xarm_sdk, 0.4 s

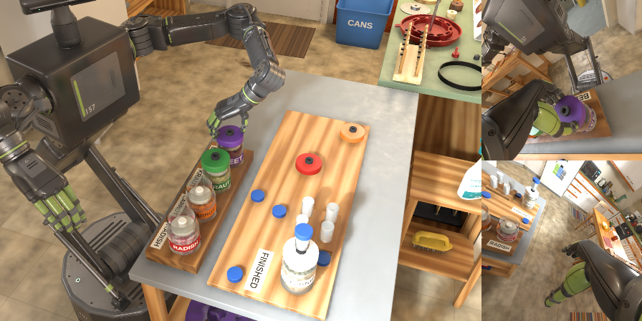R 357 -353 281, 0 0 -100, 100 0 0, 96, tips 15 -12 123, 21 106 124, 4 106 125, -13 107 122, -28 104 102. L 401 175 147, -1 -2 -100, 86 51 -2, 57, tips 26 -10 124, 22 -85 126, 2 -80 124, -13 -83 121, -28 -85 110. Base. Camera 1017 -668 991, -42 61 -68, 83 56 0
right.set_servo_cartesian([357.1, -352.5, 281.3, 180.0, -0.1, 90.0])
right.set_gripper_position(850)
right.move_thumb(14.9, -12.0, 123.1)
right.move_index(21.1, 105.6, 124.2)
right.move_middle(3.9, 106.3, 125.3)
right.move_ring(-12.5, 106.7, 121.6)
right.move_little(-28.2, 104.4, 102.2)
left.set_servo_cartesian([401.1, 175.2, 147.5, -179.0, 0.8, 120.4])
left.set_gripper_position(508)
left.move_thumb(26.2, -10.2, 124.3)
left.move_index(21.9, -84.9, 126.2)
left.move_middle(2.4, -80.4, 123.9)
left.move_ring(-12.6, -83.1, 121.4)
left.move_little(-27.8, -85.3, 109.6)
base.move(0.0, 0.0, 0.0)

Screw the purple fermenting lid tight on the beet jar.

right.set_servo_cartesian([356.9, -351.8, 281.6, 180.0, -0.1, 90.0])
left.set_servo_cartesian([399.9, 175.7, 131.0, -179.5, 0.2, 114.4])
left.set_gripper_position(368)
left.move_thumb(17.4, -35.1, 121.3)
left.move_index(21.2, -74.2, 125.0)
left.move_middle(3.6, -75.4, 124.2)
left.move_ring(-12.6, -79.1, 121.4)
left.move_little(-27.8, -81.3, 109.6)
base.move(-0.1, 0.1, 0.0)
